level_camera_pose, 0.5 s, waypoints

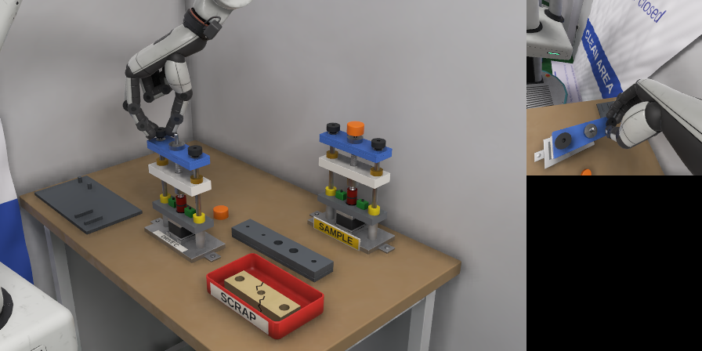R -196 431 1141, 0 100 0, -100 0 6, 14, tips 20 49 175, 34 84 177, 8 84 178, -15 61 80, -31 60 72. Base. Camera 651, 0 42 91, 100 1 0
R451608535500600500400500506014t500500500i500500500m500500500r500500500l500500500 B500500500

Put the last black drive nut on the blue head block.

R451608536500600500400500506000t502520493i498491497m500488495l501500500
